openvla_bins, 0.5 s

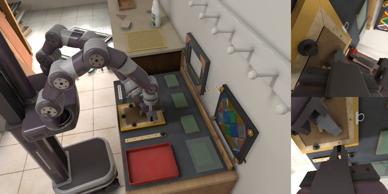R 30 106 1083, 5 71 70, 98 -15 9, 13. L 21 92 1146, 54 84 -4, 33 -26 -91, 0. Base. Camera 923, -5 -71 -71

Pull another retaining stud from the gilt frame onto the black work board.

143 167 93 128 128 128 0 128 128 128 128 128 128 0 128 128 128
